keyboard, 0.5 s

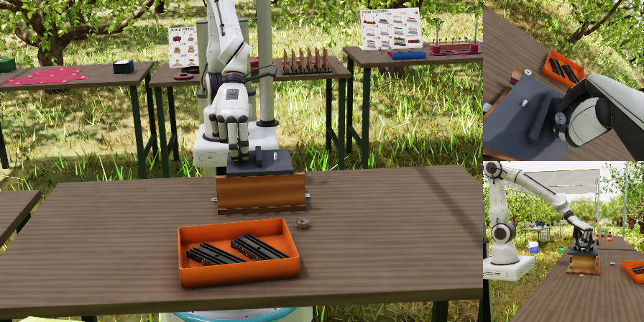R -26 524 1508, 0 100 0, -12 0 -99, 21, tips 21 45 176, 34 89 178, 9 86 178, -14 61 80, -31 59 72. Base. Camera 667, -2 34 94, 100 5 0

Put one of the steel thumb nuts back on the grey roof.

> d1 r2 e6 z3 thumb -2 -15 4 index 2 10 2 middle 1 6 2
